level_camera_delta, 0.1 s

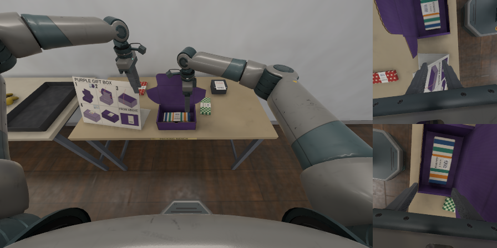R 4 502 539, 0 100 1, -1 -1 100, 93. L -262 410 561, 0 100 0, 1 0 -100, 40. Base. Head 0 52. Camera 685, 0 79 61, 100 0 0

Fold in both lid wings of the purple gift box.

R549448502499500500500 L524499527500500500500 B500500500
